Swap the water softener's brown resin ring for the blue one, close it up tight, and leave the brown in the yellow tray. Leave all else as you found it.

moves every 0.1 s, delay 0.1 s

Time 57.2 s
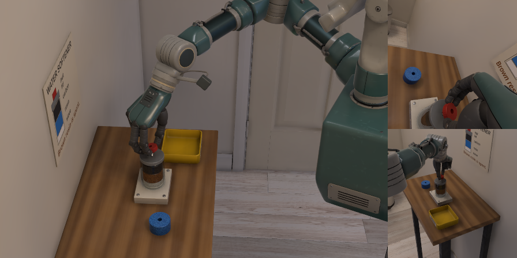C536 R480712521500600500433500426025t511527624i524564624m507568625r490542556l478542551e560653590

Rt499499499i500502500m500503500
Rt499497499i500505500m500505500l500500501
R502500498t502495500i500507501m500502500r500499504l500499501
Rt503496501i500505501l501498505
R502502498t504499501r499501505l500499503
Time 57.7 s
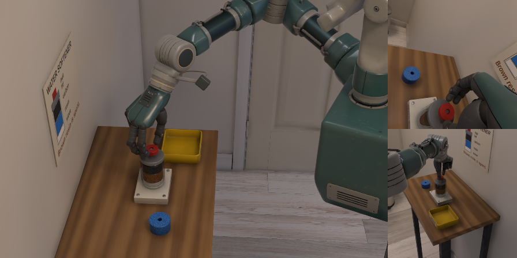C536 R479712521500600500433500426034t511523623i524570625m507573626r491541558l478542552e561653591

R502504499r499500505l501499505
R502505499l500499504
R502505499r500499503
hold
Rr500500501l500500501
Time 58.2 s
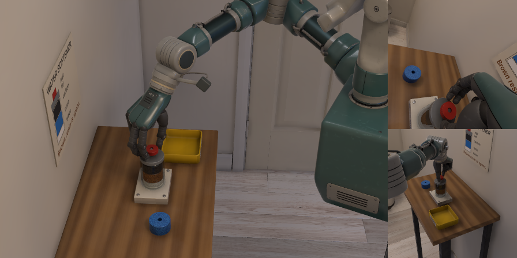C536 R479713521500600500433500426036t515521624i524572625m507573626r490540565l478539558e561654591

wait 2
Rt500504500i500495500m500495500
Rt500505500
Ri500494500m500494500
Rt500504500i500496500m500495500
R501501498t501502499i499498499m500498499
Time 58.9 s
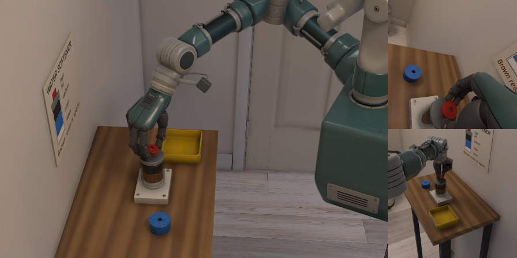C536 R479714521500600500433500426027t515526624i524567626m507568626r490540566l478539559e561654591

Rt502516496i498492498m499493497r500500498l501500499
Rt503528490i498486495m499487494r500500497l501500497
Rt504533487i498483494m499485493
R501498498r500500497l501500497
R501492498t504532487i497483494m499484493r500500497
R500484499t503530488i497484495m500485494l501501498
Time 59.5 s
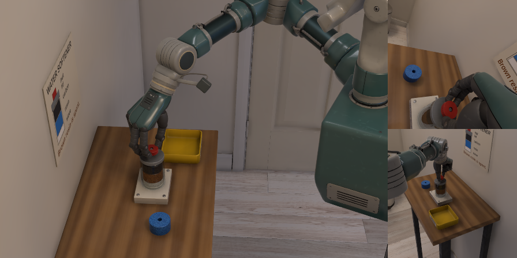C536 R480714522500600500433500426022t515529624i524566625m506566625r490540563l479539556e561654591

R499473501t503527490i497485496m500486495r500500497l500500498
R496470507t502523492i498487496m500489496l500500498
R492488516t499483506i501509503m500508504r500500502l500500502e493510498
R486507524l500499506
R487520523r500500503
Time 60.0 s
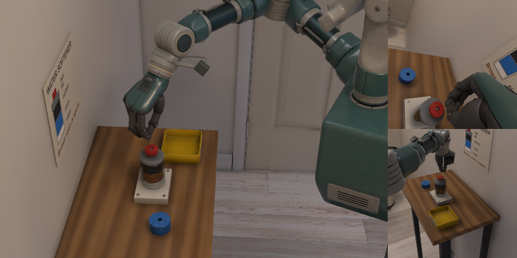C536 R477704525499600500433500426000t516545619i523557623m506557622r490540560l479540554e562652591

R494517512r500500502
Rr500500502
Rr500500502
R503500497t500497500i500503500m500503500r500500502
R504500494500501500500t500492500i500508500m500509500
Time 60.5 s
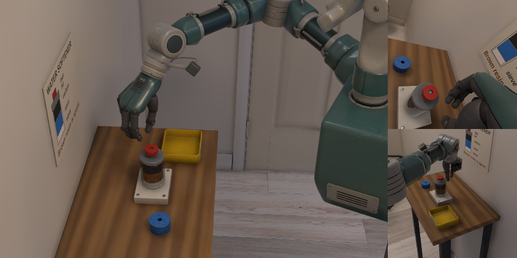C536 R474710532500600500433500426019t515530624i523564625m506564625r490540564l479539559e562656593

R507498488500503500500t500491500i500508500m500509500
R512496478500505500500
R515495472501506500500
R513502477501504500500
R508510485500503500500
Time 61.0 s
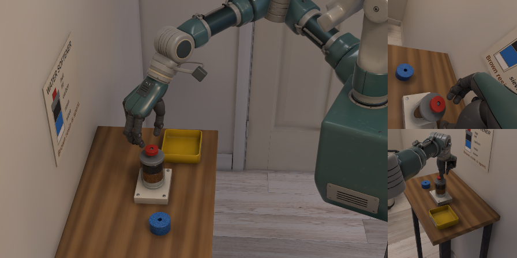C536 R478708525500600500428500430037t515521624i523573625m506573625r490540565l479539559e562652591

R504515493e490510496
R502514497
R502508497
hold
hold
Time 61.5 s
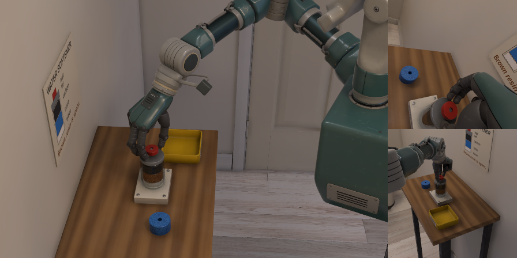C536 R480714521500600500427500432038t515520624i523573625m506573625r490540565l479539559e562651590

hold
R500500499t500505500i500495500m500495500
R499500500
Ri500495500m500495500
R501501498501499500500t500503500i500495500m500495500
R501501498501496500500t500503500
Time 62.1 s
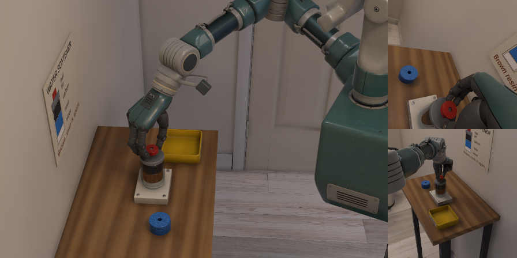C536 R479714522500600500427500432028t515525624i523568625m506568625r490540565l479539559e561651590

R501500498500491500500t500503500i500501500
R502500498500483500500t501515496i499492498m500493497r500501499l500501499
R502501498500475500500t503531488i498483494m500486493r500500497l501500498
R501501498500467500500t504537483i497478492m499481491l501500497
R501500498500460500500t503534486i497480493m499483493r500500497l501500497e471534482
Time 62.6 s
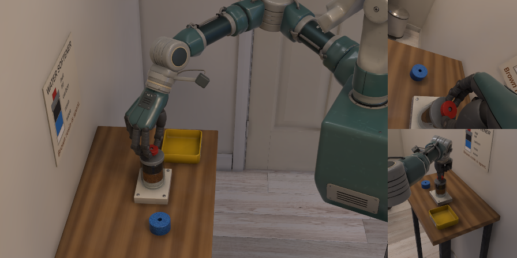C536 R479714522500600500450500414022t517529624i524567625m506565624r490540564l479539558e559659591

R502499497500457500500t499533486i498479493r500500497
R502499497500456500500t495530488i499479493m501487495r500500497l501500498
R503499497500456500500t490524490i499484495m502492496r500500497l500500498
R504499498500456500500t484518494i498487496m502497498l500500498e464511455
R505499498501460500500t480511496i498490497m502499499r500501497l500500498e467506454
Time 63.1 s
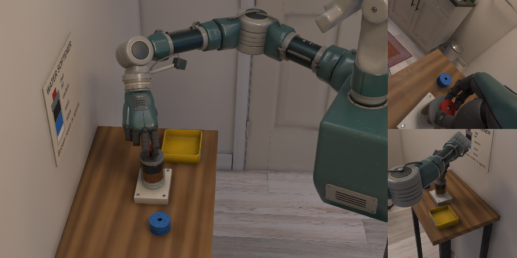C536 R479714521500600499524499403017t529531623i524566625m505562624r491540559l479539554e547670582

R502498499501466500500t482507498i500494499m501497499l500501498e470503454
R499498498501473500500t485505498
R499498497501478500500i500497499r499501499
R499498497501484501500t488508498i499496499m501492497l500501499
R500497497501488501500t487510497i499495499m501491497r499502499
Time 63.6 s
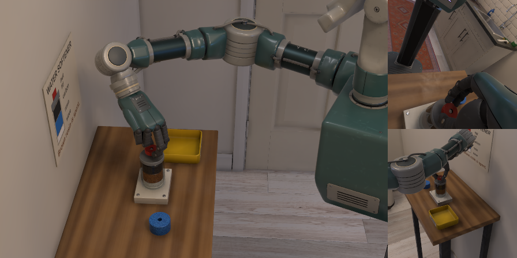C536 R480713522501600499569499427021t522529624i524564625m506566626r490541557l479540552e538670568

Rt489515495i499493498m500490496l500501499
Rt493516495
Rt497514496i499496499
Rt499513496i499497499r500501500
Rt499509498i499498500m500492497
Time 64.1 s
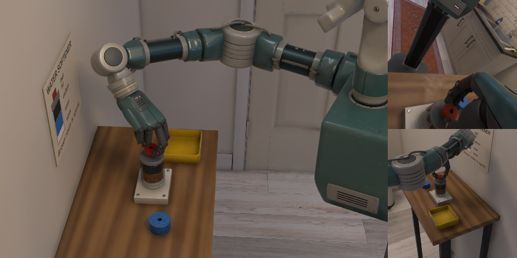C536 R480712522501600500574499433022t512528624i525563625m507567626r490543556l478541551e536670565

Rt499503499i500499500m500497499r500500499
Rt499500500i500500499m500501500r500499500
Rt499499500i500501500m500502500
Rt499499500i500502500m500502500
Rt499498500i500502500m500502500
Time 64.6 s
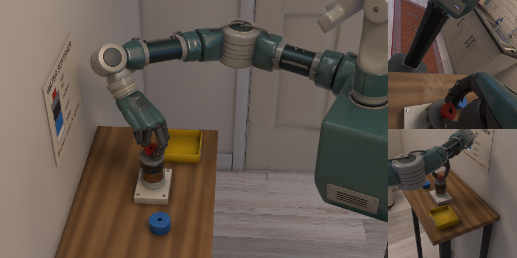C536 R480712521501600500574499433027t512526624i525565625m507569626r490542556l478541551e536670564

Rt499495500i500506500m500505500r500500501l500499501
Rt501494500i499508500m500504499r500499502l500499503
Rt502496500i499506500r500499506
Rt503499500m499500499r500499504l501499506
R502501499500501500500l501500504
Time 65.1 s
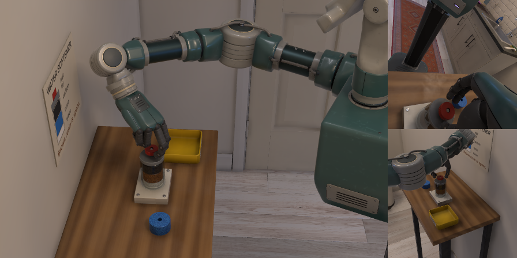C536 R479712521500600500574500433039t513520624i524573625m507574625r490541560l478540554e536670564

R502501499500511500500r500500502
R502502498500522500500l500500502e503505506
R502502500501532501500r500500502
R502502500501538501500r500500502
R502502499500541501500r500500502e517506526
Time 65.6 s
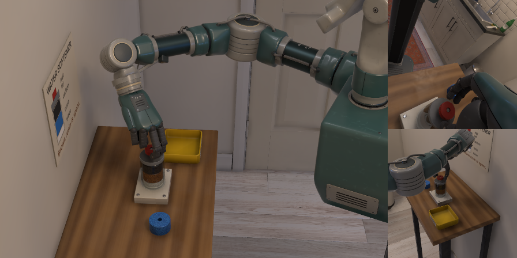C536 R479713521500600501546501411038t515520624i524573625m506573625r490541563l478540558e540669572

R501502499500542500500r500500502l501500501
R501502499500542500500r500500502e518497521
R502502498500541501500l500499501
R502501498500536501500
R501501498500529500500e507493505
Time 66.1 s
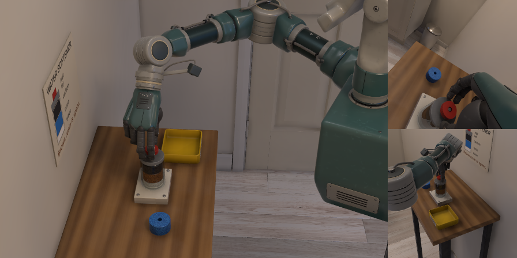C536 R479714522500600500474500404038t515520624i524573625m506573625r490541566l479539560e553666588

R501501498500517500500
hold
hold
hold
hold
R501501498t500502500i500498500m500498500
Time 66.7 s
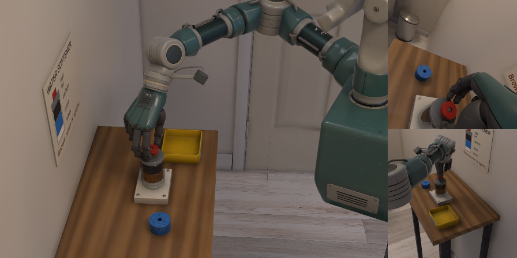C536 R479714521500600500454500411038t515520624i524573625m506573625r490541566l478539560e558661591

R501502498t500505500i500492500m500495500
Ri500496500
R502501498t500504500i500496500m500495500
R502500498500496500500t500504500i500496500m500495500
R501500498500492500500
R501500498500487500500t501500500i499500500m500499500
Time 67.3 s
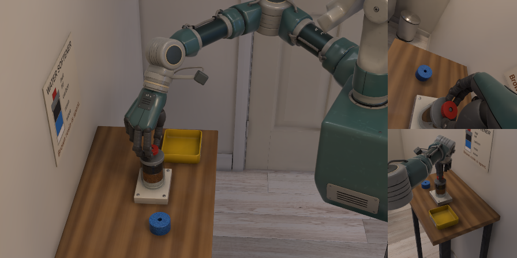C536 R480714521500600500456500410027t515526624i524567625m506567625r490541566l478539560e558662591

R501500498500483500500t501506498i499498499m500498498r500500499l501500499
R501500498500481500500t501513497i499495499m500495498r500500497l501500497e481516485
R501500498501480500500t501515496i499493498m500493497
R501499498501480500500r500500497l501500497
R501500498500480500500t500514497i499492498m500492498r500500497l501501497
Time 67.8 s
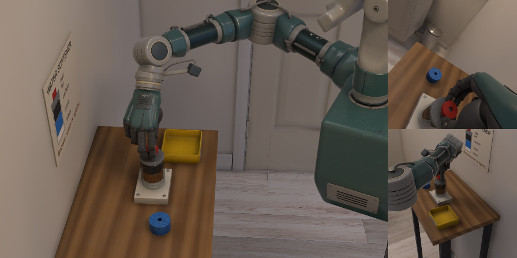C536 R479714521500600500485500401024t515528624i524567625m506566625r490541564l479539557e553667587

R501500498500480500500t500514496
R502500499500481500500m500493498r500500497l500500498
R502498498500481500500l500500498e479506475
R501498498500481500500t501514496r500501497l500500498
R501497498501484500500
